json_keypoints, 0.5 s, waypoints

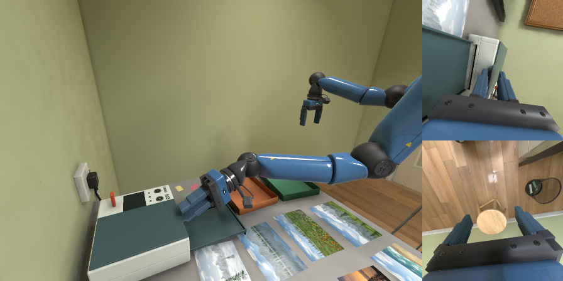R 637 20 884, 0 0 -100, 0 100 0, 94. L 291 823 834, -17 94 -31, -5 30 95, 24. Camera -99 914 1176, 86 -36 -36, -39 -92 -1
{"right": {"points": [637.4, 19.8, 1003.8, 637.3, -37.2, 883.8, 637.3, 76.8, 883.8]}, "left": {"points": [310.8, 710.7, 870.9, 289.6, 829.8, 854.8, 292.0, 816.4, 812.8]}}

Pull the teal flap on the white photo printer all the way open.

{"right": {"points": [637.4, 19.8, 1003.6, 637.4, -37.3, 883.6, 637.4, 76.7, 883.6]}, "left": {"points": [311.3, 724.1, 934.3, 289.7, 843.0, 917.7, 292.2, 829.4, 875.8]}}
